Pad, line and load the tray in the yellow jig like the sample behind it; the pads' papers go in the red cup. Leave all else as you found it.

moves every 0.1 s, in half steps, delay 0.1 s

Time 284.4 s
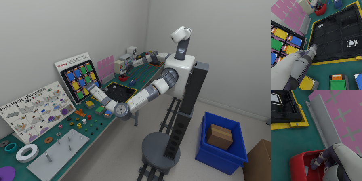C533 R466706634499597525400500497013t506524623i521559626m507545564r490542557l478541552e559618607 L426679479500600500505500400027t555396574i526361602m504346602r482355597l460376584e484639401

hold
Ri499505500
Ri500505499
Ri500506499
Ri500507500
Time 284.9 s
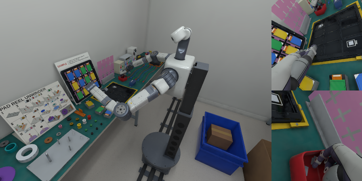C533 R466706634499597525400500497016t506524623i520565625m507545564r490542557l478541552e559618607 L426679479500600500505500400028t555396574i527360601m504346602r482355597l460376584e484639401

Ri500509501
Ri501508501
Ri501504500
hold
hold
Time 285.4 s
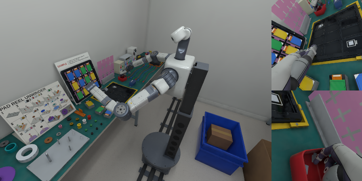C533 R466706634499597525400500497021t506524623i521575625m507545564r490542557l478541552e559618607 L426679479500600500505500400028t555396574i527359601m504346602r482355597l460376584e484639401

hold
Rt513498502i500495501
Ri501488498
Rt512498502
Rt505499500i500488497
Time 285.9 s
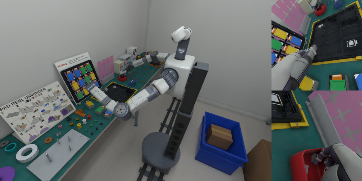C533 R466706634499597525400500497020t515522624i522571626m507545564r490542557l478541552e559618607 L426679479500600500505500400028t555396574i527359601m504346602r482355597l460376584e484639401

Ri499489496
Ri499489496
Ri499489495
Ri499490495
Ri499490495
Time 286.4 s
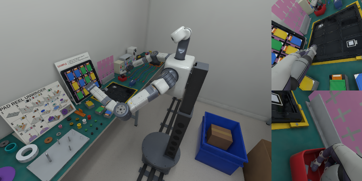C533 R466706634499597525400500497012t520522624i521552619m507545564r490542557l478541552e559618607 L426679479500600500505500400028t555396574i527359601m504346602r482355597l460376584e484639401

Ri499491495
Ri499492496
Ri500495497
hold
hold
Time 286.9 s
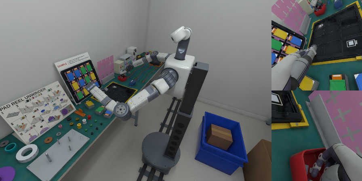C533 R466706634499597525400500497005t520522624i520539612m507545564r490542557l478541552e559618607 L426679479500600500505500400028t555396574i527359601m504346602r482355597l460376584e484639401

hold
hold
hold
hold
hold
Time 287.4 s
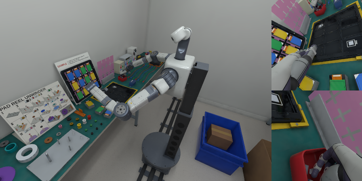C533 R466706634499597525400500497005t520522624i520538612m507545564r490542557l478541552e559618607 L426679479500600500505500400028t555396574i527359601m504346602r482355597l460376584e484639401

hold
hold
hold
hold
Rt500507500i500497496
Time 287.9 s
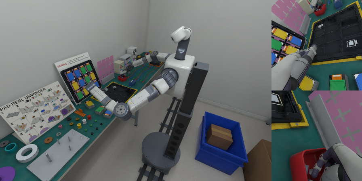C533 R466706634499597525400500497005t520522624i520538612m507545564r490542557l478541552e559618607 L426679479500600500505500400028t555396574i527359600m504346602r482355597l460376584e484639401

Rt499513500
Rt501523494
Rt502523493i500498497
Rt503524491
Ri499495495
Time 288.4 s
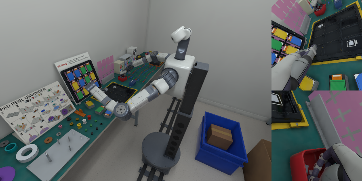C533 R466706634499597525400500497000t520533624i520539610m507545564r490542557l478541552e559618607 L426679479500600500505500400028t555396574i527359600m504346602r482355597l460376584e484639401

Rt502522492
hold
Rt503522492
Rt503523491
Rt503523491
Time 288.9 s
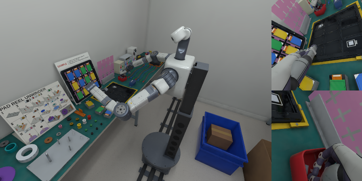C533 R466706634499597525400500497000t520535623i520541610m507545564r490542557l478541552e559618607 L426679479500600500505500400028t555396574i527359600m504346602r482355597l460376584e484639401

Rt503524490i499493495
hold
Ri499492493
Rt503524490i499492493
hold
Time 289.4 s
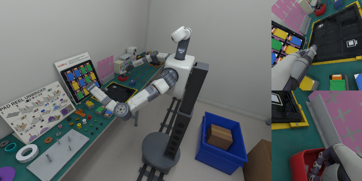C533 R466706634499597525400500497000t520536624i520542610m507545564r490542557l478541552e559618607 L426679479500600500505500400028t555396574i527359600m504346602r482355597l460376584e484639401

Ri499492493
Ri499492493
Rt503524490
Ri499492493
Rt503524489i499492493
